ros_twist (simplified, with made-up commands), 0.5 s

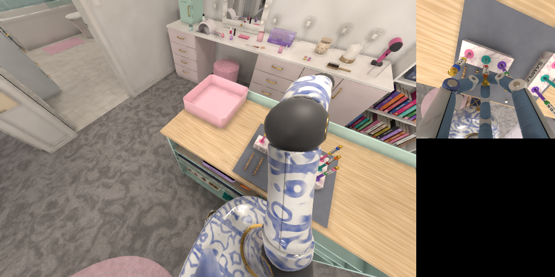R 523 111 190, 0 1 -100, -20 -98 -1, 10, tips 0 -13 146, 11 6 147, -12 6 147. Base. Camera 0 190 715, 47 31 -83, 55 -83 0

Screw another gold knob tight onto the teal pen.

twist: {linear: {x: 0.000, y: 0.000, z: -0.001}, angular: {x: 0.01, y: 0.00, z: -2.18}}
gripper: {position: 0.000}
thumb: {thumb_x: 0.000, thumb_y: 0.000, thumb_z: 0.000}
index: {index_x: 0.000, index_y: 0.000, index_z: 0.000}
middle: {middle_x: 0.002, middle_y: 0.002, middle_z: -0.001}
cmd_vel: {linear: {x: 0.000, y: 0.000}, angular: {z: 0.000}}
